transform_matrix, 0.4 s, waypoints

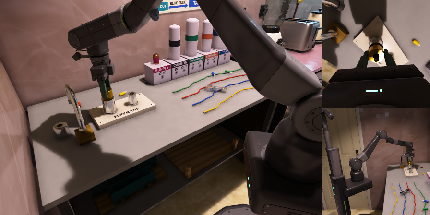R 710 -161 117, 0 0 -100, 23 -97 0, 45. Camera 305 457 485, 23 -81 -54, -97 -26 -3
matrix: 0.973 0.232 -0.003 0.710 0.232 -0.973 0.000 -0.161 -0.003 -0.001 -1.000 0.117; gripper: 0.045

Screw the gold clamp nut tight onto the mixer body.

matrix: 0.785 -0.619 -0.003 0.711 -0.619 -0.785 0.003 -0.162 -0.004 0.000 -1.000 0.118; gripper: 0.035
